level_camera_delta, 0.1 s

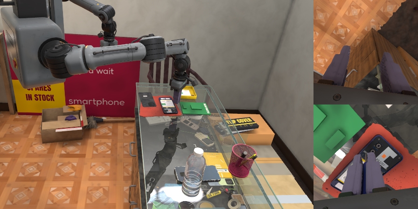R 168 704 1278, 0 100 0, -46 0 -89, 9. L -235 662 1649, 0 100 -1, 83 0 56, 50. Base. Camera 1723, 5 50 87, 100 -9 0

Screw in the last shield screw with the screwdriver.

R499502499500559500491 L500500500 B500500500
